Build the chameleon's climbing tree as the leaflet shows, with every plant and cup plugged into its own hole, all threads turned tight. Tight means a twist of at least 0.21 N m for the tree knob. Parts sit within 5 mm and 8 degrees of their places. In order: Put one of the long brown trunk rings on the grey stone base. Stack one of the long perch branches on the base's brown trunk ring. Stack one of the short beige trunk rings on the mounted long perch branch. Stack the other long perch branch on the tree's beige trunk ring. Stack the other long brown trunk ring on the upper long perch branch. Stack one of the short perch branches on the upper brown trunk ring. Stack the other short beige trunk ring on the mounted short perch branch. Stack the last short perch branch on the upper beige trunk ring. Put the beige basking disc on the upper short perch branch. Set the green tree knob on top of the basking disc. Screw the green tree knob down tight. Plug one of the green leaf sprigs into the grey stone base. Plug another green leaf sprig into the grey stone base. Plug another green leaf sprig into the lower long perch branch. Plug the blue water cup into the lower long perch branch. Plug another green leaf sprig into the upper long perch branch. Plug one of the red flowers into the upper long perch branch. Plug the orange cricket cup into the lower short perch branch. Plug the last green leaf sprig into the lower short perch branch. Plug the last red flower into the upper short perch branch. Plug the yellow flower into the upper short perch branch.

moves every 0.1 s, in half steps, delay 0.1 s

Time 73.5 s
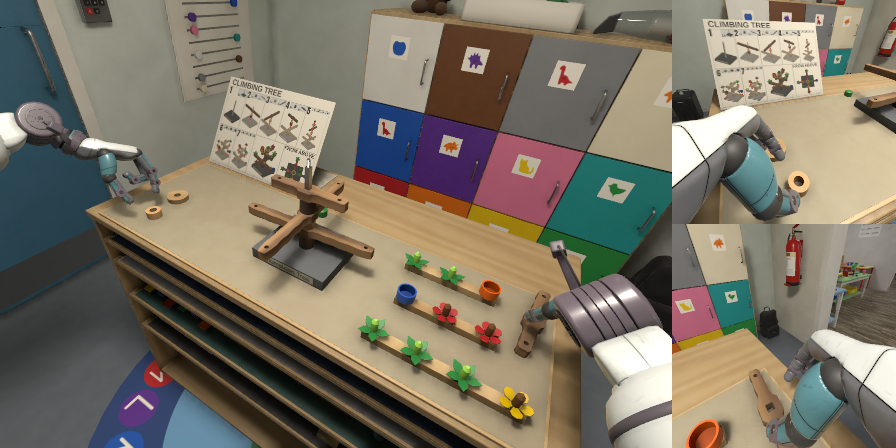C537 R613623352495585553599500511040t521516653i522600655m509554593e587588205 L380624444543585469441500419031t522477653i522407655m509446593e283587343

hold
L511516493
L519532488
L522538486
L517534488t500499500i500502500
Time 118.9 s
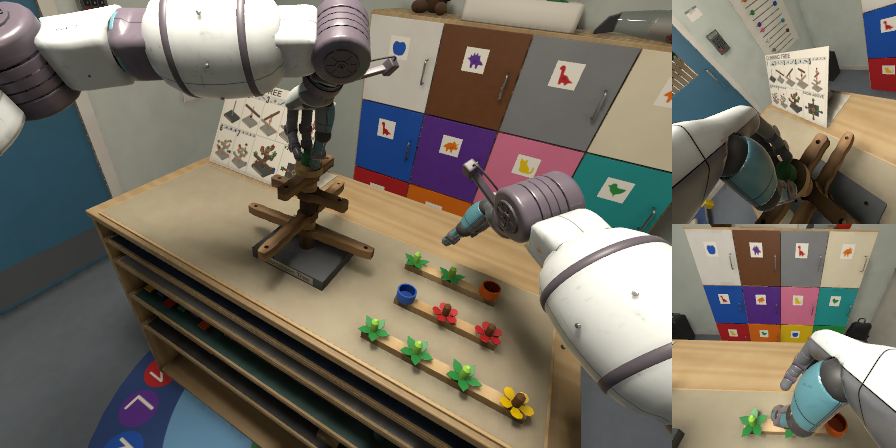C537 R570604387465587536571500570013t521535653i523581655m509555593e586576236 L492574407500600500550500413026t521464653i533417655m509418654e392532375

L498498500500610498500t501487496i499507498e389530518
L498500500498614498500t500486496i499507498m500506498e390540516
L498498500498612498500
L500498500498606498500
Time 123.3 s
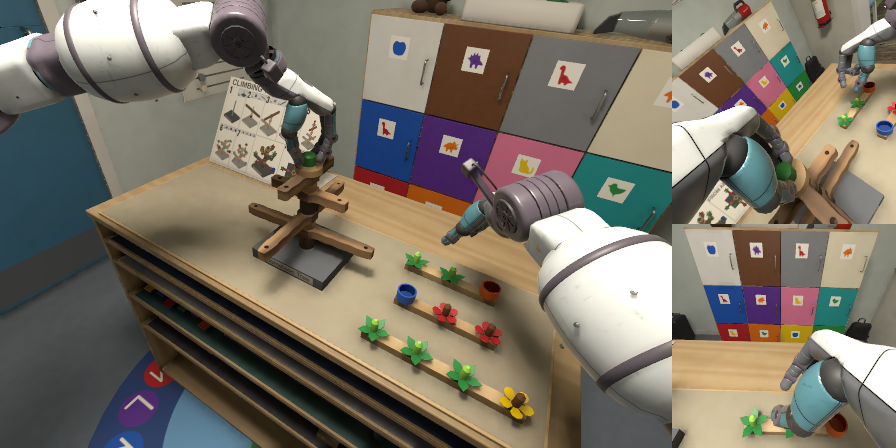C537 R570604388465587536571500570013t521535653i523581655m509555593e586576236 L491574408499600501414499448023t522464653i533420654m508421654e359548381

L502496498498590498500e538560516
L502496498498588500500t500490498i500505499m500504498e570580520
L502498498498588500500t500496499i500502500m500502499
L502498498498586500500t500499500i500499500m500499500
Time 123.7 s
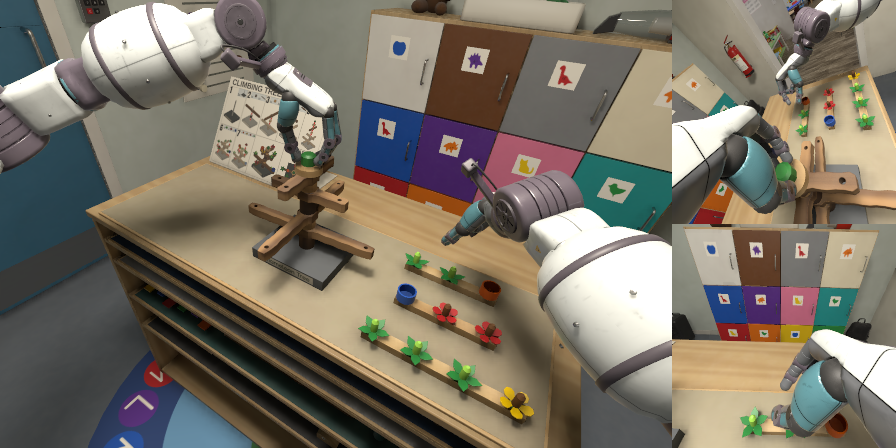C537 R570604388465587536571500570013t521535653i523581655m509555593e586576236 L491574408500600501400500510023t522465653i533421654m508422654e366562385

L502496498500560500500t500500499
L502498498500526502500t499500500i500498500m500499500
Lt499500500i500498500m500498500
Lt499501500i500497500m500497500
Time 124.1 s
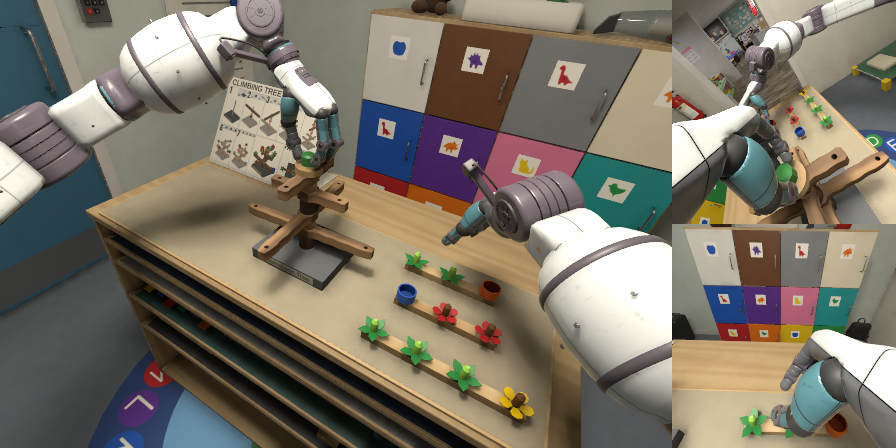C537 R570604387465587536571500570013t521535653i523581655m509555593e586577236 L492574408501600500414501550027t522467653i533420654m508421654e378567385

Lm500497500
Lt499501499i500499500
hold
L500500500500504500500
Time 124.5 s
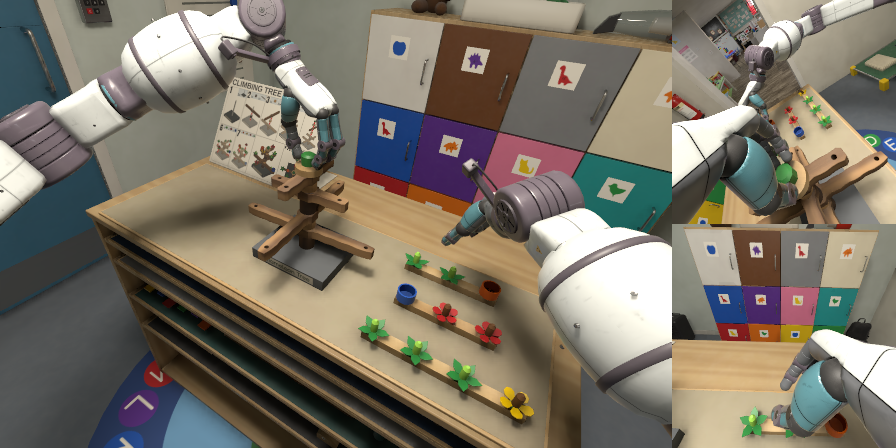C537 R570604387465587536571500570013t521535653i523581655m509555593e586577236 L492573408500600500414500550031t522469653i533417654m508418654e379567385

hold
L500500500500482502500
L500500500500448502500t500499500
L498500500500422500500e428488498
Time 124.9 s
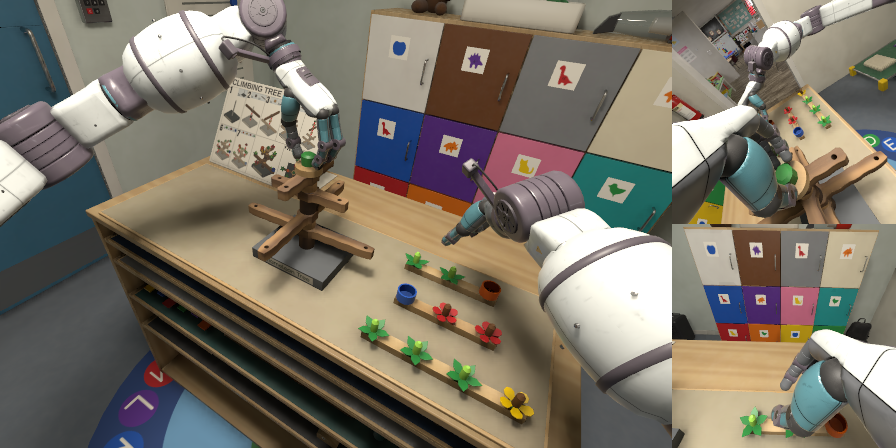C537 R570604387465587536571500570013t521535653i523581655m509555593e586577236 L492574408500600500412500548032t521469652i533417654m508417654e378567385

L496500498500410498500t501499500
L498498498502406498500
L500498498502406498500i500499500m500497500e453458489
L502500500502406498500t500501500i500498500
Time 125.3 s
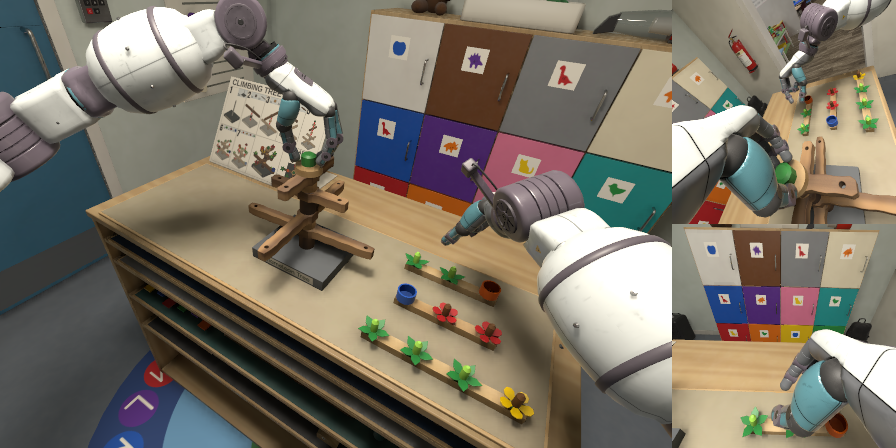C537 R570604387465587536571500570013t521535653i523581655m509555593e586577236 L491574408499600500401499489031t522469652i533417654m508417654e365563385

L500498500502406498500t500501501
L500506500500404500500m501499500e515456492
L502500500502402500500i500499501
L502500500502400502500
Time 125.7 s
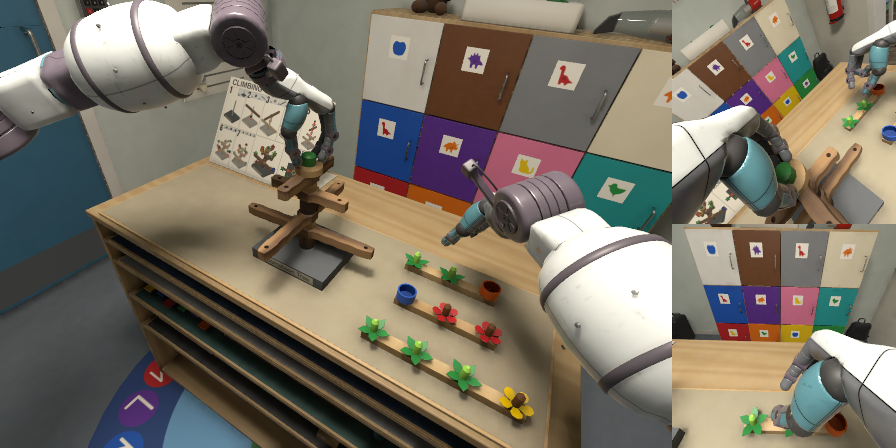C537 R570604387465587536571500570013t521535653i523581655m509555593e586576236 L491573407500600499429499429035t522470653i533415654m509414654e363553383

L502494500502398502500e574448490
L500498498502396502500t500497500i500502500m500503500
L500498498504396502500t500495500i500506500m500505500e589436477
L502504500502400504500t500495500e590414464
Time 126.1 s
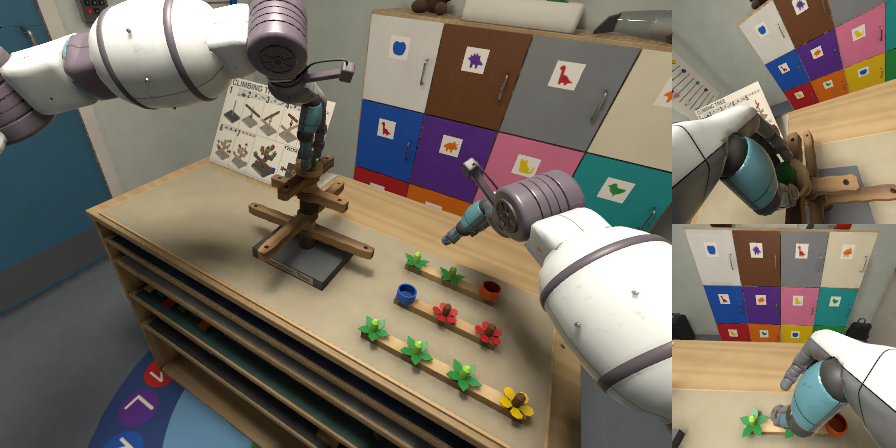C537 R570603387465587536571500570013t521535653i523581655m509555593e586576236 L492573408501600499494499400034t522469653i533415655m509415654e377544381

L502498502502410504500t500495500i500503500m500505500e585416459
L498496500502430504500t500496500i500499499m500505500
L498496500502462502500t500499499i500503499m500501499e540482486
L498500502500500502500t501494498i500506499m499504498
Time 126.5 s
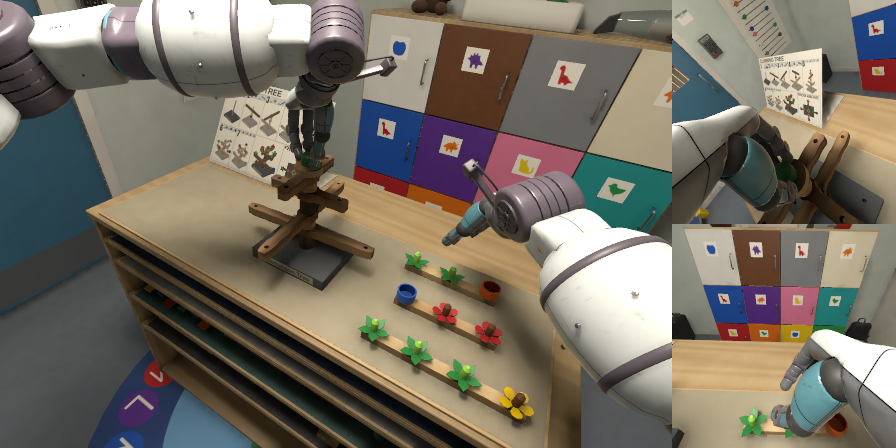C537 R570604387465587536571500570013t521535653i523581655m509555593e586576236 L492574407501600500554499416026t521465654i534419655m509419655e393531375

L498500500500544502500t501489497i499509499m499505498
L498498500500578500500t501486496m499506497e424506512
L498498500500600498500i499507498m500506498
L498498500500612498500t501486497i499507498e389532518
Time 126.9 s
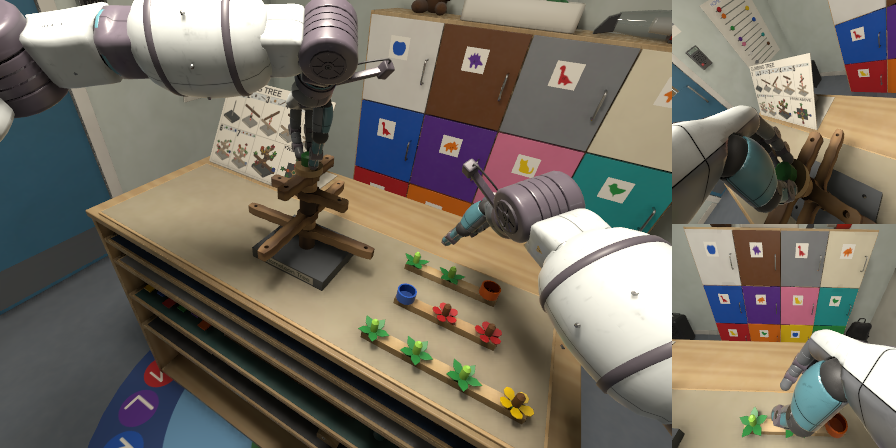C537 R570604387465587536571500570013t521535653i523581655m509555593e586576236 L492574408500600500533500405023t522464653i534421655m509420654e387531376

L498498500500614498500
L500498500498612498500e406548514
L500498500498604498500
L500498500498598496500
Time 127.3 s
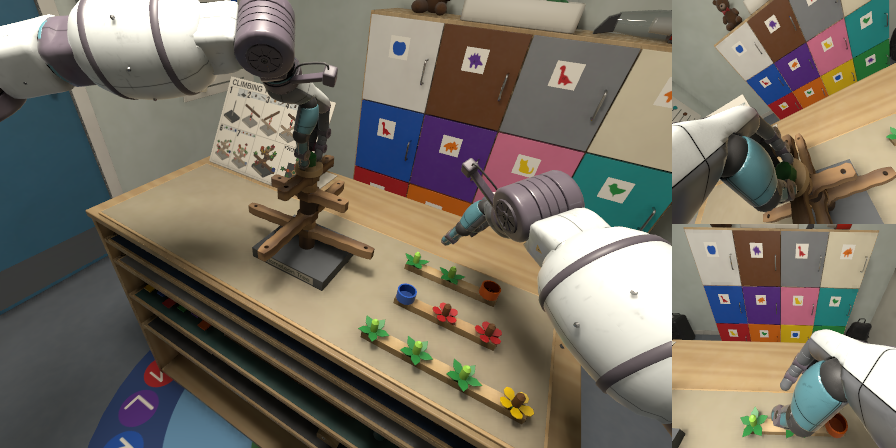C537 R570604387465587536571500570013t521535653i523581655m509555593e586576236 L492574408499600500456499410022t522464653i534421655m509420654e366539379

L500498500498594496500e468554513
L502498500498590498500
L502498500498590498500
L502498500498590498500
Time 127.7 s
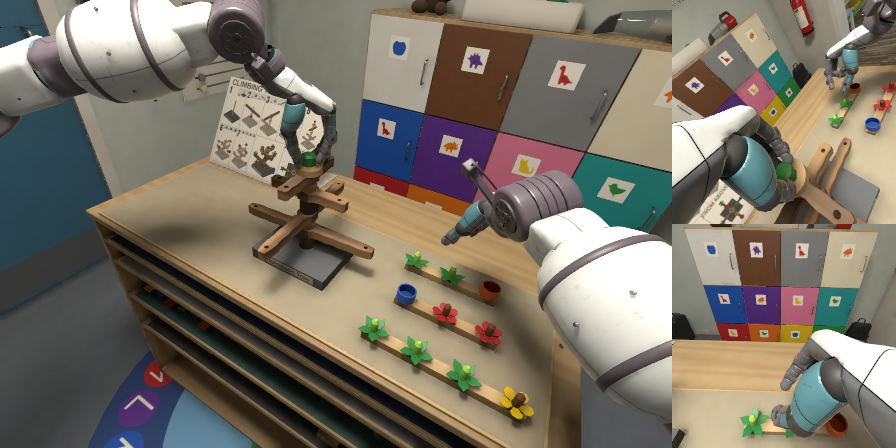C537 R570604388465587536571500570013t521535653i523581655m509555593e586576236 L491574408499600500409499458023t521464653i534421655m509420654e359549381

L502498498498590498500e560578521
L504498498498588500500t500493498i500503499m500503499e579578517
L504498498498588500500t499500500i500500499m500500499
L504498496498570500500t500501500i500499500m500499500
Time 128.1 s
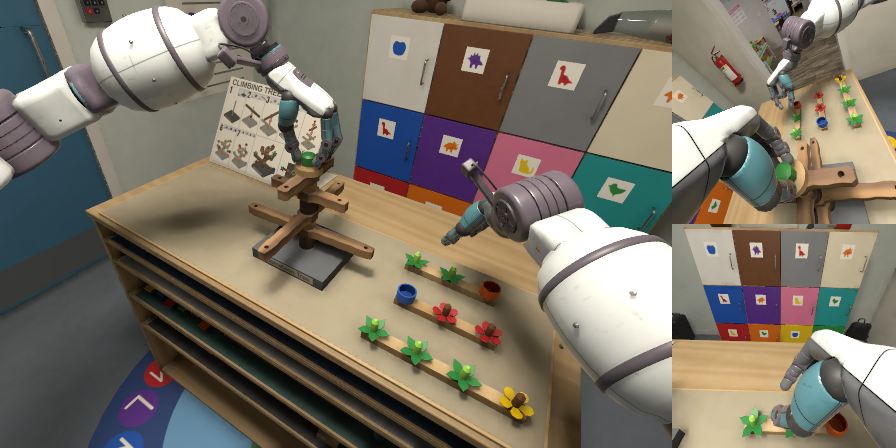C537 R570604388465587535571500570013t521535653i523581655m509555593e586576236 L491574408500600501402500521023t521464653i534422655m509420654e369564385

L502498496498536502500
L500498498500490504500t500499499i500498500m500498500
L500500500500448502500t499499499i500498500m500498500
L500500500500422502500t499502499i500495500m500495500e428472496
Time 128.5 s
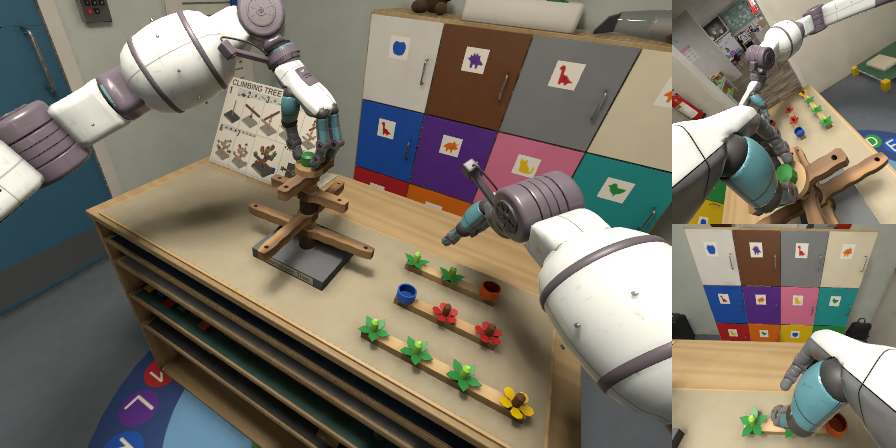C537 R570604387465587536571500570013t521535653i523581655m509555593e586576236 L492573408500600500411500546028t522468654i534420655m509419654e377566385

L498498498500410500500i500495500
L498498496502406500500t500503500e435456489
L500498498502406498500t501501500
L500500500500406498500e471448487
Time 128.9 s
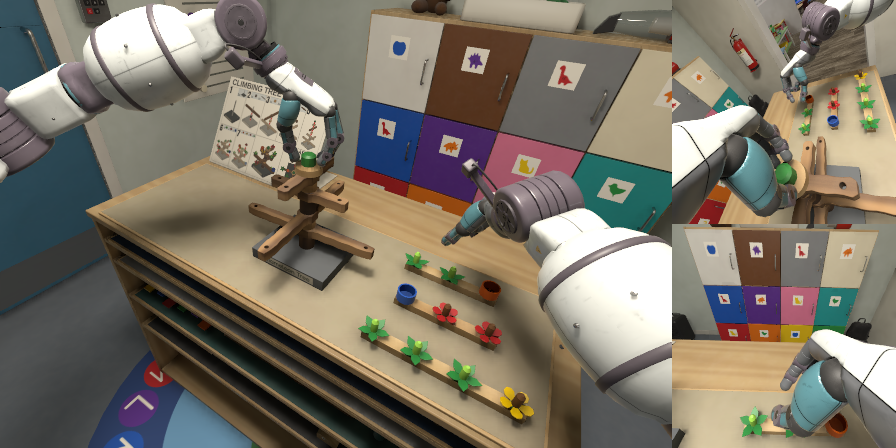C537 R570604387465587536571500570013t521535653i523581655m509555593e586576236 L492573408499600500401499488035t521470653i534415654m509415654e364560384

L500502500500406500500
L500500500502408500500e514432485
L502500500502408500500
L500498500502402500500e554442488
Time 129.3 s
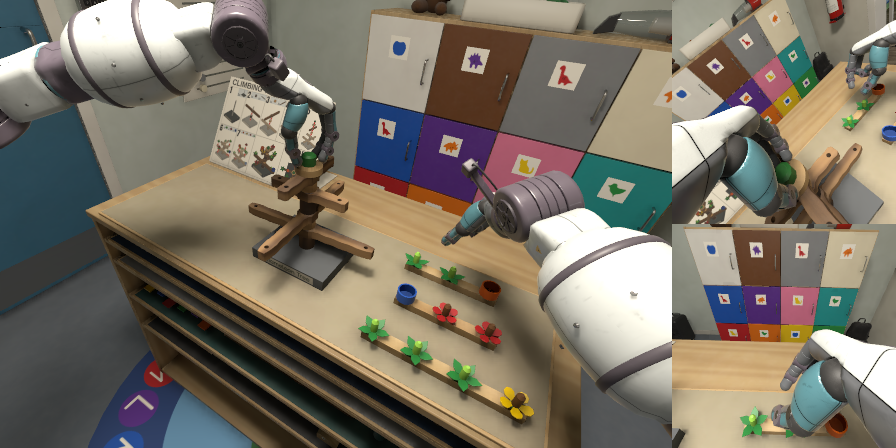C537 R570604388465587535571500570013t521535653i523581655m509555593e586576236 L492574408500600499429499429035t521470653i534415654m509415654e362549381

L500502500502394502500t500499500
L502500500502388502500t500496500i500504500m500504500e598448485
L502500500502384502500
L502498500504390504500t500496500i500504500m500504500e609456476
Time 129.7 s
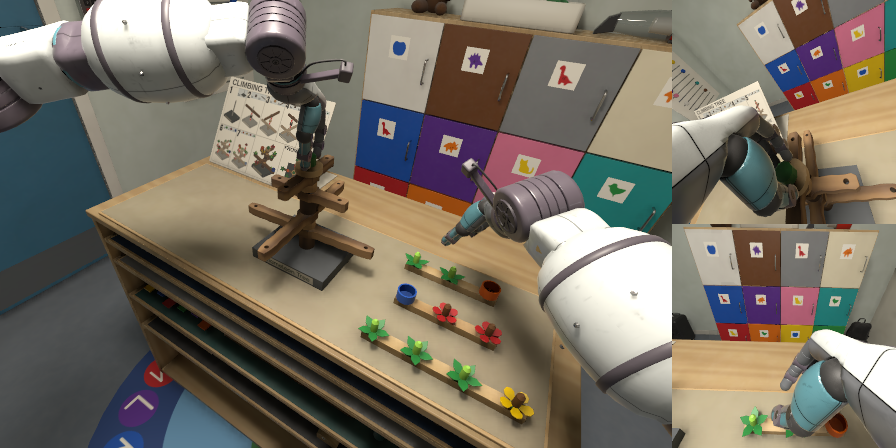C537 R570604387465587535571500570013t521535653i523581655m509555593e586576236 L492574408501600498495498400034t522469653i534415654m509415654e375539379

L500500500502404504500t500497500i500504500m500505500e600458473
L500496500502438504500t500497500i500504500
Lt500497500i500505500m500500499
L498500500502522502500t500498500i499501500m500502499
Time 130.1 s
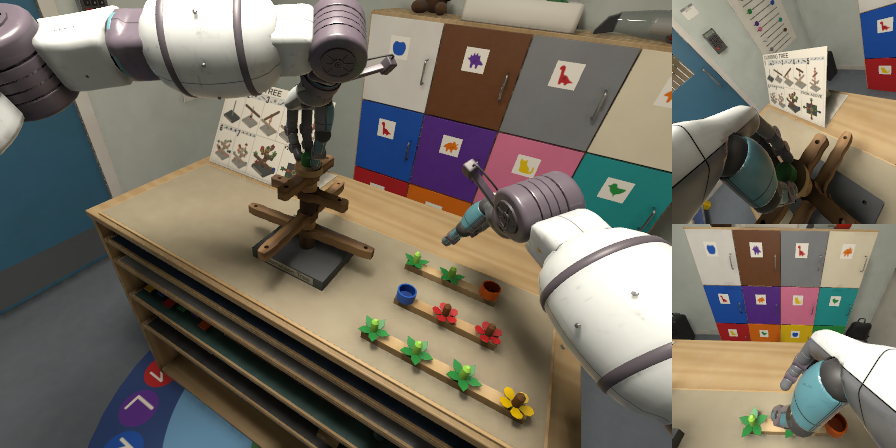C537 R570604387465587536571500570013t521535653i523581655m509555593e586576236 L492574408501600499556499417026t522465653i534420655m509419655e393532375

L498498498502560502500t501493498i499503499m500505498e443500508
L498498498500590500500t501491497i499503498m500506498e410506512
L498498500500608500500t500490497i499505498m500506498
L498498500500614498500t500490497i499506498m499507498e389540518
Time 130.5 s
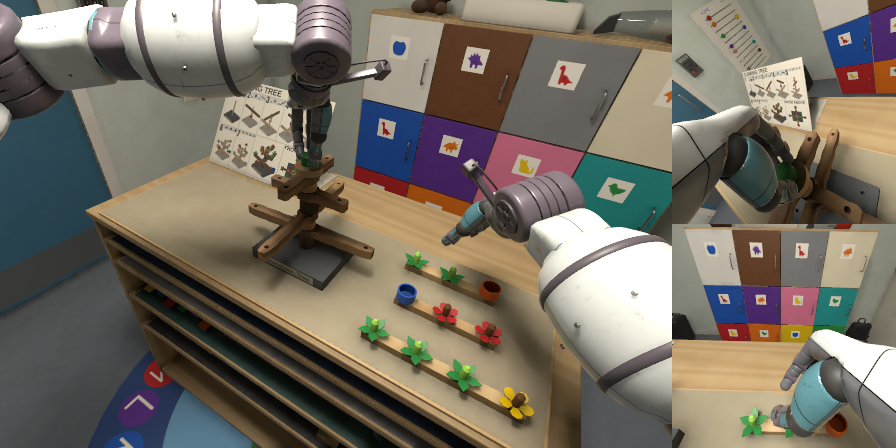C537 R570604387465587536571500570013t521535653i523581655m509555593e586576236 L492574408499600499524500403024t522464653i533420655m509419654e384532376

L498498500498612496500t500489498e398546515
L500496500498606496500t500489497
L500498500498600496500
L500498500498596498500e455556511
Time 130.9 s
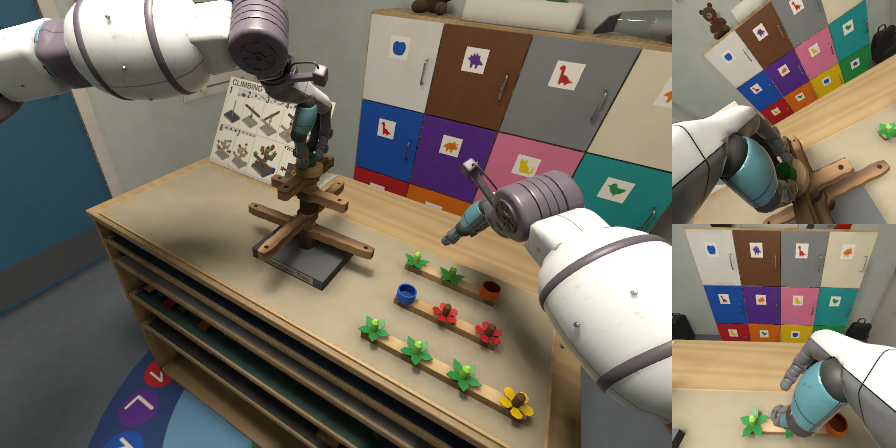C537 R570604388465587536571500570013t521535653i523581655m509555593e586576236 L492574408499600500448499415023t522464653i533421654m508420654e365541380

L500496500498592498500
L500496500498590498500
L502498500498588498500e519550514
L502496500498588498500t499488497e544562517
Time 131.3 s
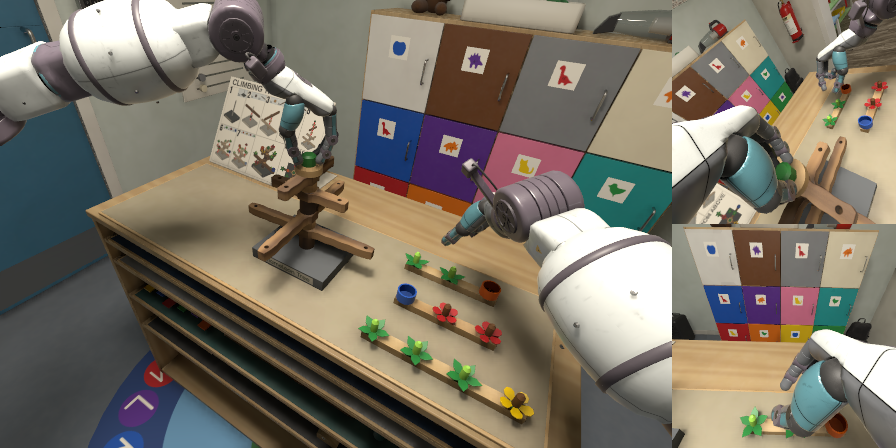C537 R570604388465587536571500570013t521535653i523581655m509555593e586576236 L491574408499600501406499466023t523464653i533421654m508420654e360552382

L502496498498590500500t499491498i500504499m500504499e571580518
L502498500498590500500t500497499i500501499m500501499
L504496498498582502500t501500500i500499500m500499500
L502496496498552502500t500500499
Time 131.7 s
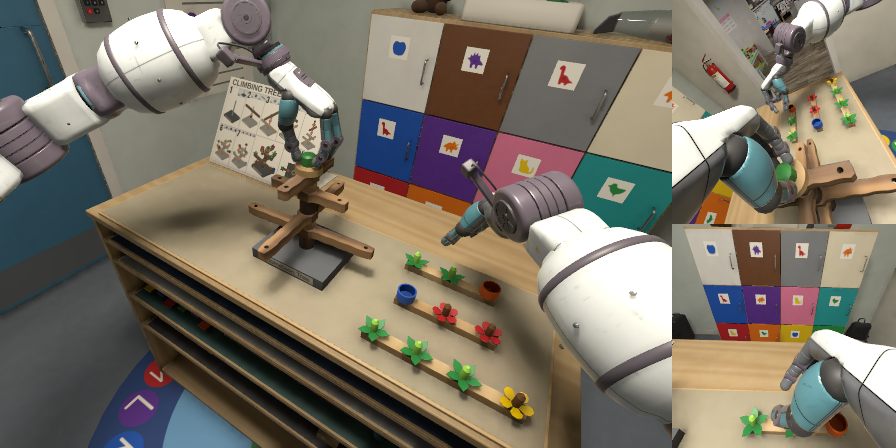C537 R570604388465587536571500570013t521535653i523581655m509555593e586576236 L491574408501600501404501529023t523465653i533421654m508421654e371566385

Lt499500500i500499500m500498500
L500498500500504502500t499499499i500498500m500498500
L500500500t499501500i500496500m500496500
Lt499501500m500497500
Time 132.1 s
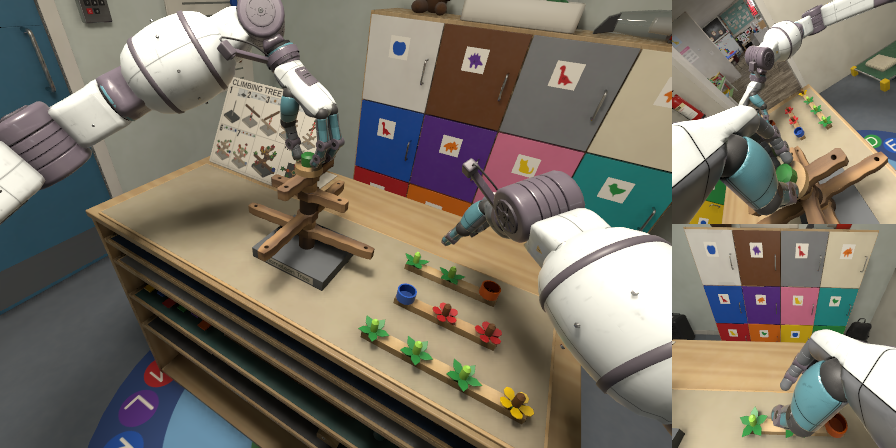C537 R570604387465587536571500570013t521535653i523581655m509555593e586576236 L491573408501600500414501550028t524468653i533420654m508419654e378567385

hold
Lt499501500
hold
L500500500500502500500
L500500500500506500500
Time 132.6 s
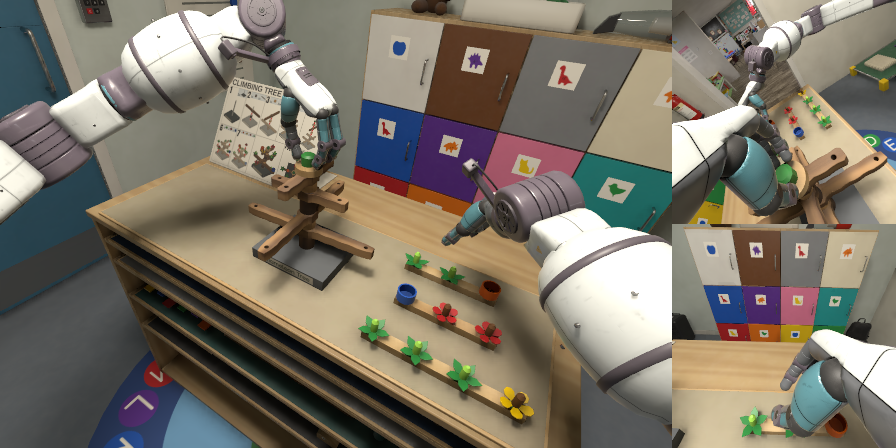C537 R570604387465587536571500570013t521535653i523581655m509555593e586576236 L492573408500600500414500550032t523469653i533416654m508416654e379567385

L500500500500490502500i500499500m500499500
L500500500500458502500t499500500m500498500
L498498500500428500500e430488498
L498498500500412498500
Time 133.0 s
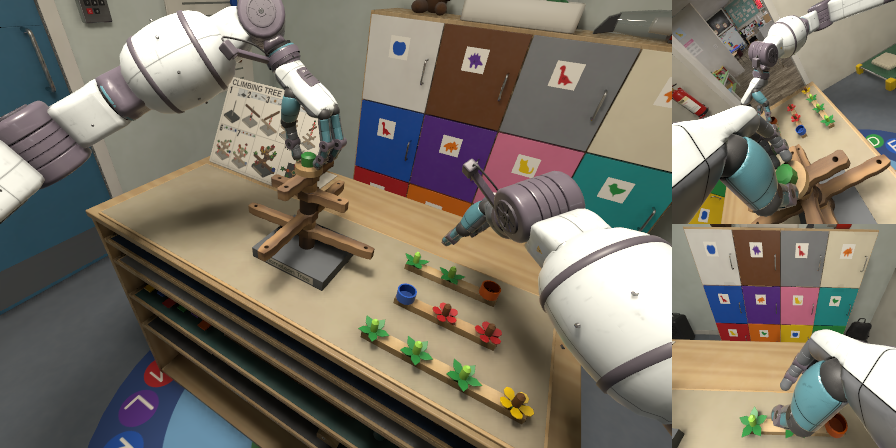C537 R570604388465587536571500570013t521535653i523581655m509555593e586576236 L492574408499600500409499541034t522469653i533416654m508415654e376567385

L498498498502406498500
L500502498502406500500i500499500m501500500e447462490
L502502498500406500500
L500500500500406498500
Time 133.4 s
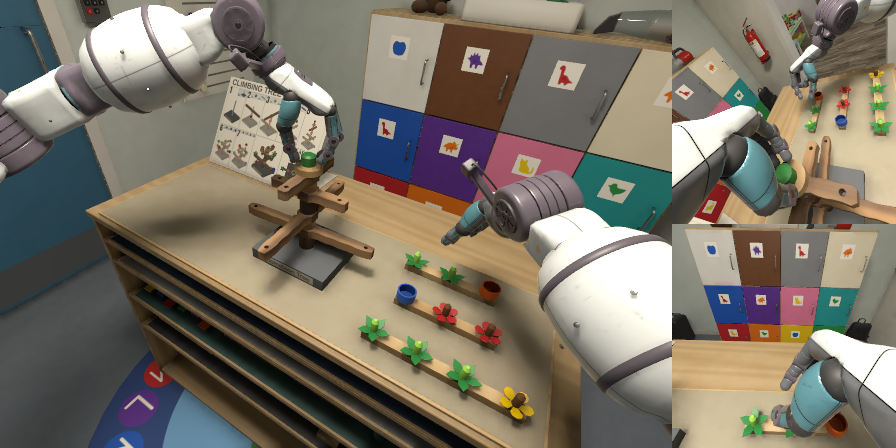C537 R570604387465587536571500570013t521535653i523581655m509555593e586576236 L491573408499600500403499477034t522469653i533415654m509414654e363561384

L500500500502406498500
L500500500502404500500e529446491
L502500500502400502500
L502500500502396502500
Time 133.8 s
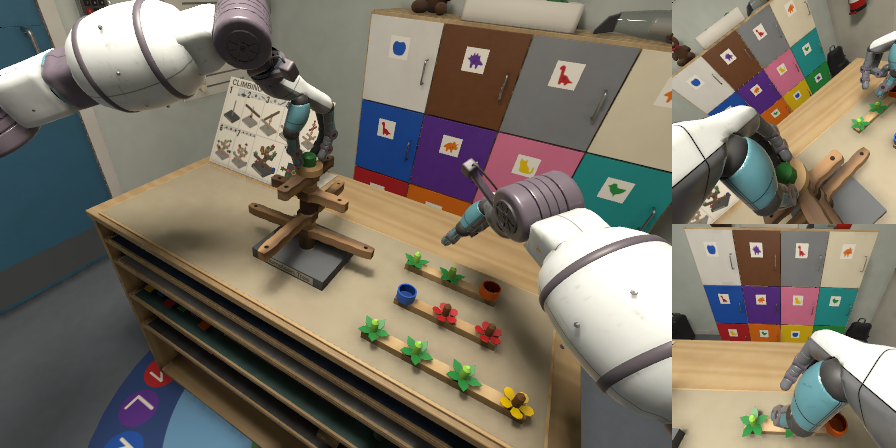C537 R570604387465587535571500570013t521535653i523581655m509555593e586576236 L491574408500600498438499421035t522469653i533415654m509414654e364552382

L502500500504396502500t500499500m500501500e586456489
L502502500504398502500t500496500i500503500m500505500e593440480
L500500498502400504500e592420468
L500498498502406504500i500503500m500505500e587414459
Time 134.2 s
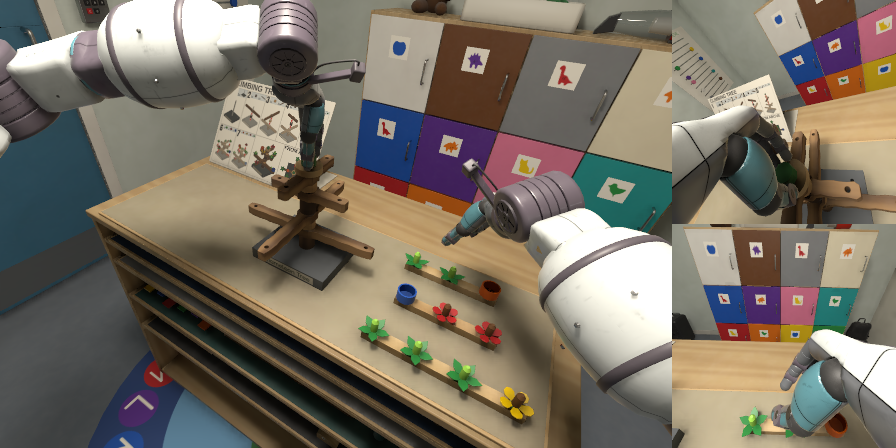C537 R570604388465587535571500570013t521535653i523581655m509555593e586576236 L492574408501600499516499401031t522467653i533416654m509417654e384538378

L500494500502420502500t499497500i500503500m500505500e576440466
L500498500502452502500i500503501m500501500
L498500502500488502500t500497500i500499500m500500499
L498500500500532502500t501499500i500500499m499504499
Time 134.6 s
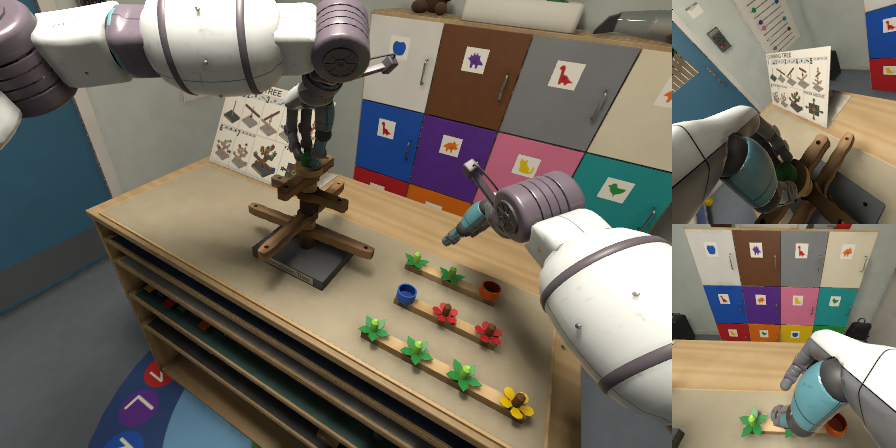C537 R570604387465587536571500570013t521535653i523581655m509555593e586576236 L492573407501600500557499418026t521465653i534418655m509418655e394530374

L498500500500568502500t502493498i500502499m499506498e436506511
L498500500500596500500t501489497i499505499m499508498e406510514
L498500500500610498500t500488497i499506499
L500498500500614498500e389542518
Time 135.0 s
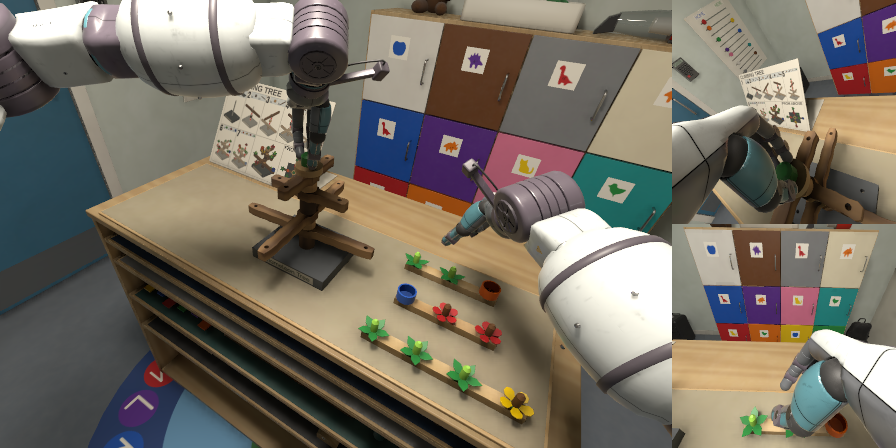C537 R570604387465587536571500570013t521535653i523581655m509555593e586576236 L492574407499600499520500402024t523464653i533419654m508420655e383531376

L500500502498612498500t499488497m500507498
L500498500498604496500e422552514
L500498500498598496500
L502498500498594496500
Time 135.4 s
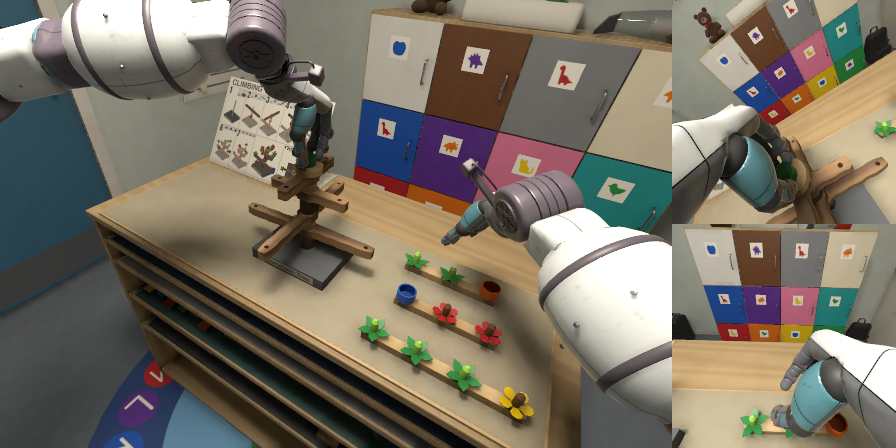C537 R570604387465587536571500570013t521535653i523581655m509555593e586576236 L491574408498600500445499417023t522463653i533420654m508420655e364541379

L502500500496592498500e483552512
L502498500498590498500
L502498500498588498500
L504498498498588498500e550574520
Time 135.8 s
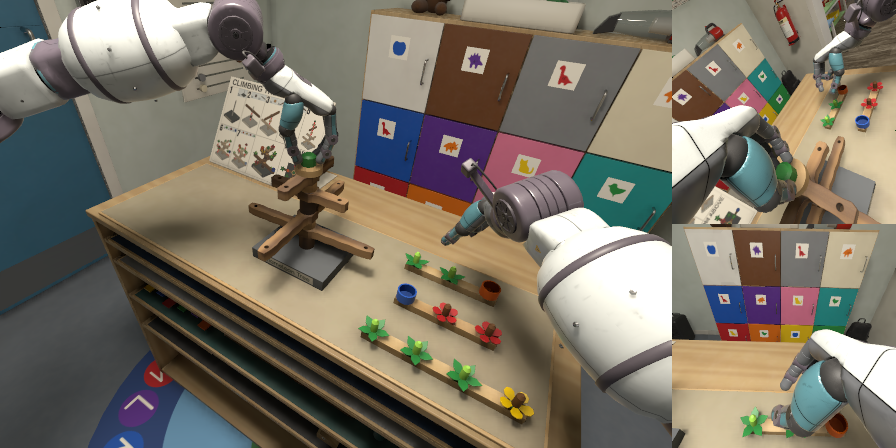C537 R570604388465587536571500570013t521535653i523581655m509555593e586576236 L491574408499600501405499469023t522464653i533420654m508420655e359551382

L504498498498590500500t500492498i500503499m500504498e580584521
L504500498498590502500t500498500i500501500m500501500
L504498496498578502500t500501500i500499500m500499500
L502498496498546502500
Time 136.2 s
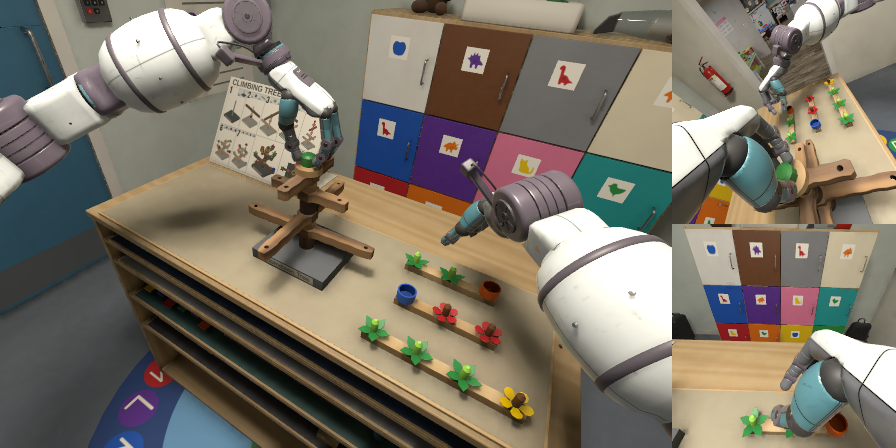C537 R570604388465587535571500570013t521535653i523581655m509555593e586577236 L491574408501600501405500532024t522465653i533420654m508421655e372565385

L500500498500506502500i500498500m500498500
L500502500500460502500t499499499i500498500m500498500
L500500500500428502500t499501499i500496500m500496500e434478497
Re500494498 L498500498500412502500t499501499i500497500e423460490
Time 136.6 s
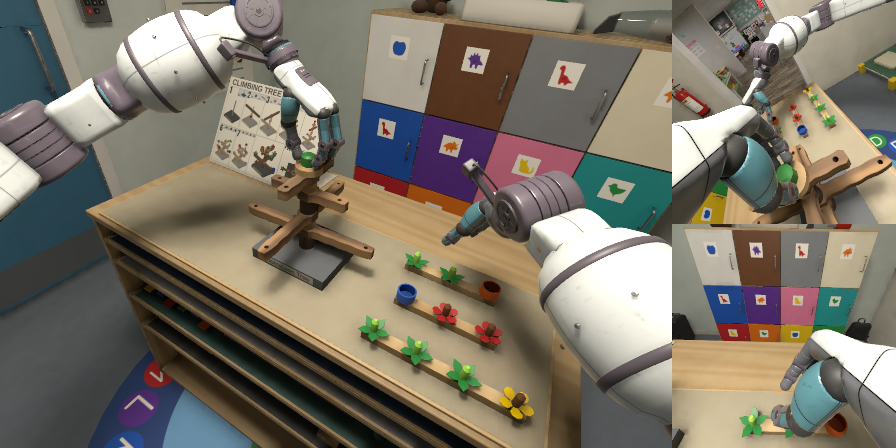C537 R570604387465587536571500570013t521535653i523581655m509555593e586577236 L492574408500600500408500540029t522468653i533418654m508419655e375566385

L498498496500408500500i500499500
L500498496500406498500t500501500m500497500e447458488
L500502500500406498500i500500501
L500500502502406500500i500499501m501499500e491448489
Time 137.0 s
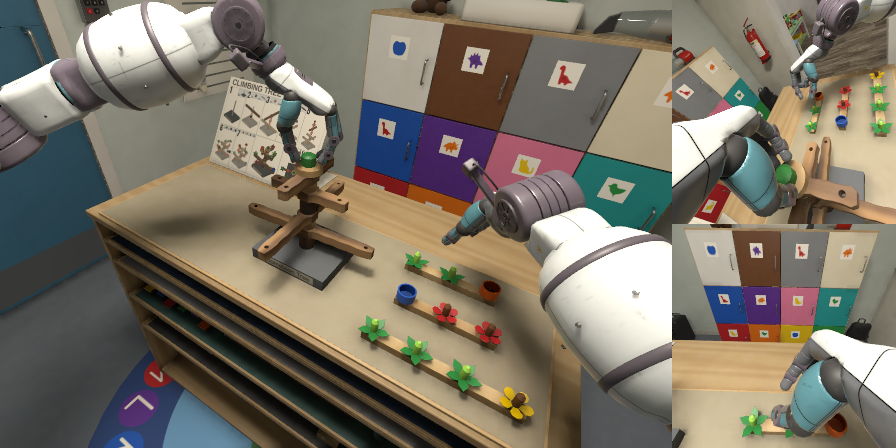C537 R570604387465587536571500570013t521535653i523581655m509555593e586576236 L492573407499600499403499477033t521469653i533416654m508416655e362558384

L500502500502408500500e504432484
L500498498502408500500i500499500
L500500500502404502500
L502498502502396502500e572444488
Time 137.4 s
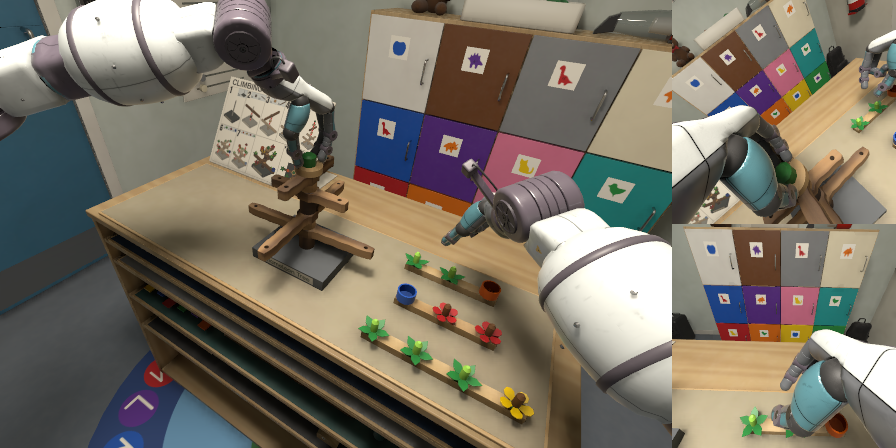C537 R570604387465587535571500570013t521535653i523581655m509555593e586576236 L491574407500600499437499422034t521469653i533415655m509414655e363547381

L502502502502388502500t500498501i500505500m500504500
L500498500504384502500t500496501i500506500m500506500e607450481
L500500498502388504500i500506500m500506500e611458478
L500498500502400504500t500495500i500506500m500506500e605462475
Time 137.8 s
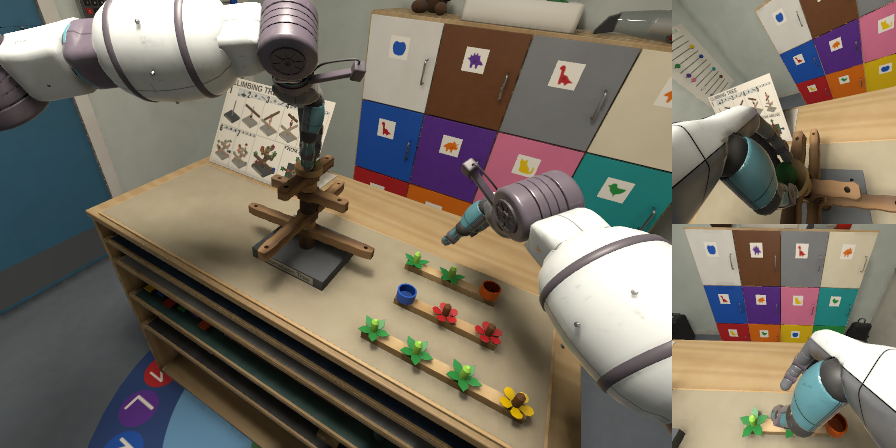C537 R570604387465587536571500570013t521535653i523581655m509555593e586576236 L492574408502600498510498400030t522468653i533418655m509418655e379537379

L500498500502426504500t500494499i500501499m500501499e577472478
L498496498504462504500t500499499i500502499m500502499
L498498498502508502500t501494499i500504499m500505498
L498498500502550502500t501489497i499507498m499508497e453500507
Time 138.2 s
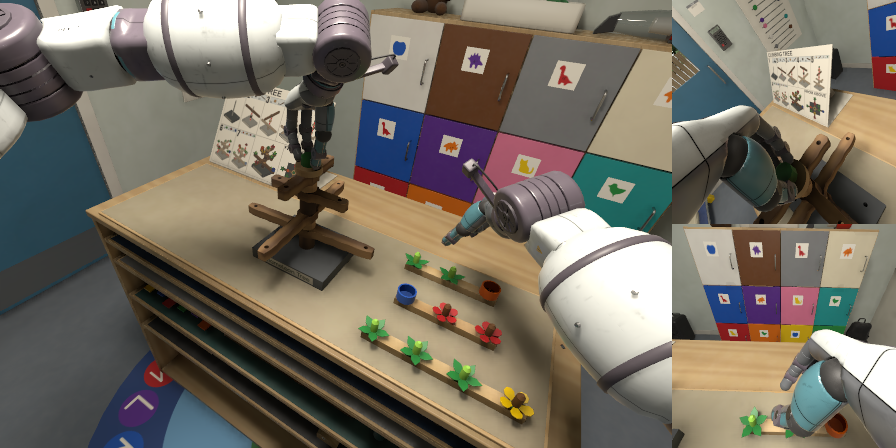C537 R570604388465587535571500570013t521535653i523581655m509555593e586576236 L492574408501600499558499419025t521465653i534420655m509419655e394532375

L498498500500584500500t501486497i499509498m499510497e416502511
L498498500500604500500t501486496m499508497
L498496500500612498500e391536518
L498498500498612498500
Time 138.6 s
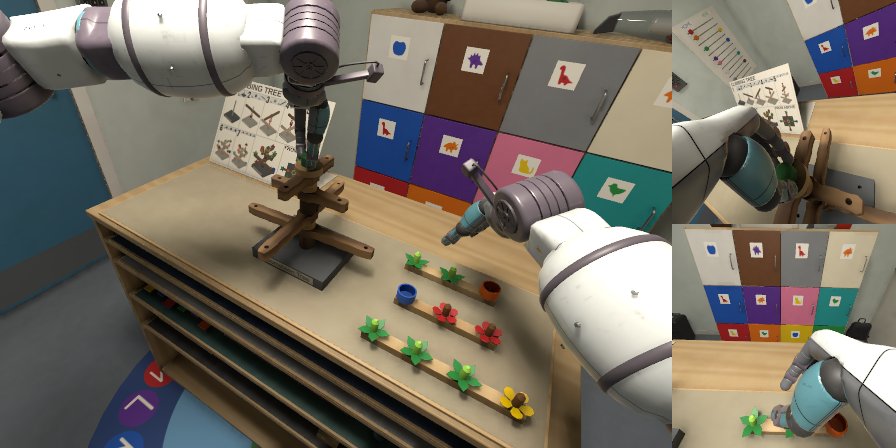C537 R570604387465587536571500570013t521535653i523581655m509555593e586576236 L492574408499600500510500400022t522464653i534422655m509421655e380533377

L498496500498608496500e410552514
L500496500498602496500
L500496500498596496500e451552511
L500496500498592498500
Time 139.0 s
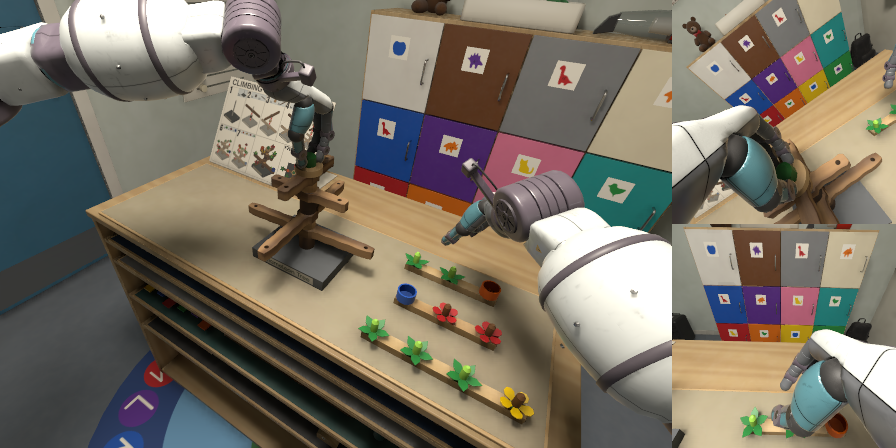C537 R570604388465587536571500570013t521535653i523581655m509555593e586576236 L491574408499600500437499422022t522464653i534422655m508421655e363543380

L500496500498590498500
L502496500498590498500e513550513
L502496498498590498500e535556514
L502496498498590500500t500487497m500506498e568578519
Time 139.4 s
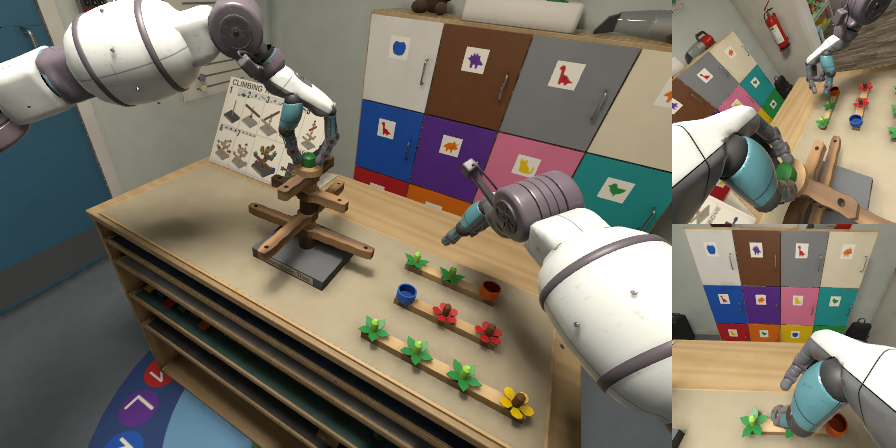C537 R570604388465587536571500570013t521535653i523581655m509555593e586576236 L491574408500600501401500485022t522464653i534422655m508421655e362557383

L502496498498588500500t500494499i499503499m500503499
L502496498498586500500t501500500i500499500m500499500
L502496498498562502500t500500499
L502498498498530502500t499500500i500499500
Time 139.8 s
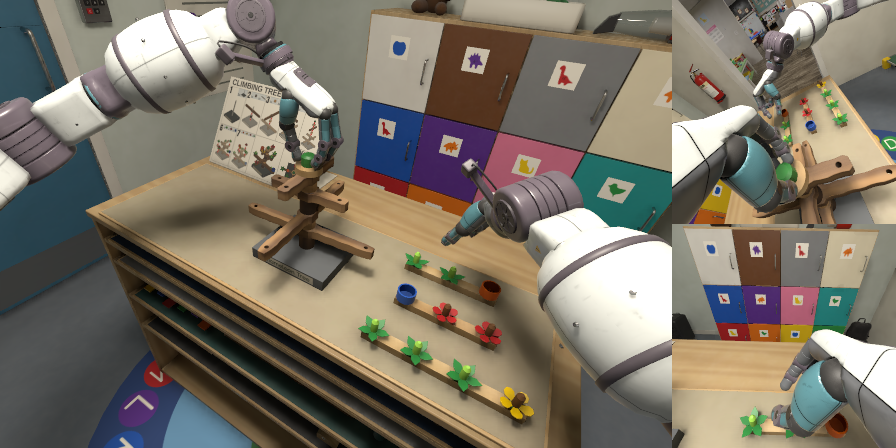C537 R570604388465587535571500570013t521535653i523581655m509555593e586576236 L491574408501600501408501539024t523466653i534422655m508421655e374566385

L500498498t499499500i500499500m500498500
Lt499500500i500498500m500497500
Lt499503499i500494500m500494500
Lt498504499i500494500
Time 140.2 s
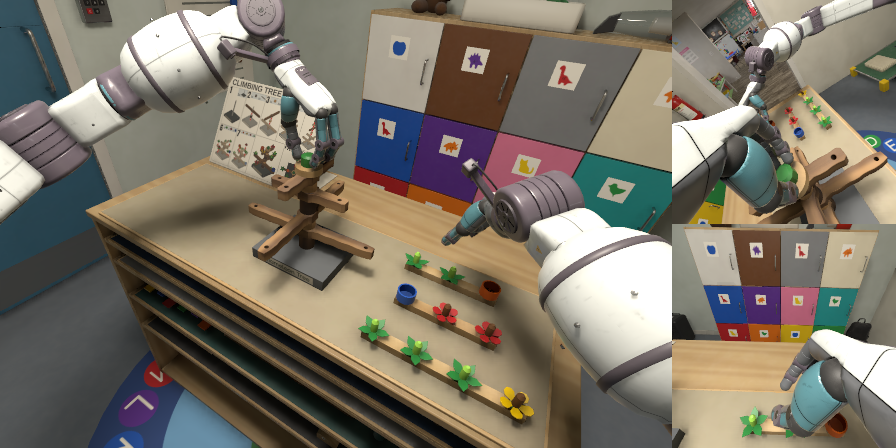C537 R570604387465587536571500570013t521535653i523581655m509555593e586576236 L491573408501600500414501551028t523468654i534420655m508419655e378566385

hold
Lt499501500
Lt500499501
L500502500
L500502500t500499500
